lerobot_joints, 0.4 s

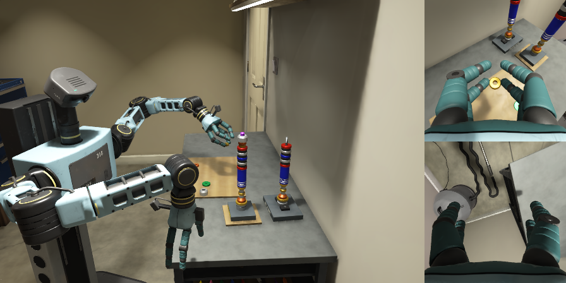R joints 108 35 -96 81 -76 96 136, 529 -173 108, 0 0 -100, 0 100 0, 112, tips 19 -66 131, 19 66 131, -19 66 131, -19 -66 131. L joints 58 109 -44 121 -72 43 -92, 489 387 196, 78 -25 -57, -31 -95 -1, 13, tips 19 16 131, 19 -14 130, -19 -18 131, -19 18 131. Torso joints 489. Base. Camera 810 -774 658, -30 88 -36, 95 31 -2
{"right_j1.pos": 108.1, "right_j2.pos": 35.3, "right_j3.pos": -96.3, "right_j4.pos": 81.4, "right_j5.pos": -76.1, "right_j6.pos": 96.4, "right_j7.pos": 136.1, "right_grip.pos": 100, "right_thumb_x.pos": 18.6, "right_thumb_y.pos": -65.8, "right_thumb_z.pos": 131.2, "right_index_x.pos": 18.6, "right_index_y.pos": 65.7, "right_index_z.pos": 131.2, "right_middle_x.pos": -18.6, "right_middle_y.pos": 65.7, "right_middle_z.pos": 131.2, "right_ring_x.pos": -18.6, "right_ring_y.pos": -65.7, "right_ring_z.pos": 131.2, "left_j1.pos": 58.1, "left_j2.pos": 109.2, "left_j3.pos": -43.8, "left_j4.pos": 120.7, "left_j5.pos": -72.4, "left_j6.pos": 43.2, "left_j7.pos": -91.8, "left_grip.pos": 12, "left_thumb_x.pos": 18.6, "left_thumb_y.pos": 15.7, "left_thumb_z.pos": 130.6, "left_index_x.pos": 18.6, "left_index_y.pos": -13.8, "left_index_z.pos": 129.6, "left_middle_x.pos": -18.6, "left_middle_y.pos": -18.0, "left_middle_z.pos": 131.1, "left_ring_x.pos": -18.6, "left_ring_y.pos": 17.9, "left_ring_z.pos": 130.8, "t1.pos": 489.3, "forward.pos": 0.0, "left.pos": 0.0, "turn_left.pos": 0.0}

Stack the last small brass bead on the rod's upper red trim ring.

{"right_j1.pos": 108.1, "right_j2.pos": 35.4, "right_j3.pos": -96.3, "right_j4.pos": 81.6, "right_j5.pos": -76.0, "right_j6.pos": 96.3, "right_j7.pos": 136.1, "right_grip.pos": 100, "right_thumb_x.pos": 18.6, "right_thumb_y.pos": -65.8, "right_thumb_z.pos": 131.2, "right_index_x.pos": 18.6, "right_index_y.pos": 65.7, "right_index_z.pos": 131.2, "right_middle_x.pos": -18.6, "right_middle_y.pos": 65.7, "right_middle_z.pos": 131.2, "right_ring_x.pos": -18.6, "right_ring_y.pos": -65.7, "right_ring_z.pos": 131.2, "left_j1.pos": 66.5, "left_j2.pos": 69.6, "left_j3.pos": -31.4, "left_j4.pos": 105.7, "left_j5.pos": -103.9, "left_j6.pos": 72.9, "left_j7.pos": -75.5, "left_grip.pos": 12, "left_thumb_x.pos": 18.6, "left_thumb_y.pos": 15.7, "left_thumb_z.pos": 130.6, "left_index_x.pos": 18.6, "left_index_y.pos": -13.4, "left_index_z.pos": 130.3, "left_middle_x.pos": -18.6, "left_middle_y.pos": -13.3, "left_middle_z.pos": 129.6, "left_ring_x.pos": -18.6, "left_ring_y.pos": 13.0, "left_ring_z.pos": 129.9, "t1.pos": 489.4, "forward.pos": -0.1, "left.pos": 0.1, "turn_left.pos": 0.0}
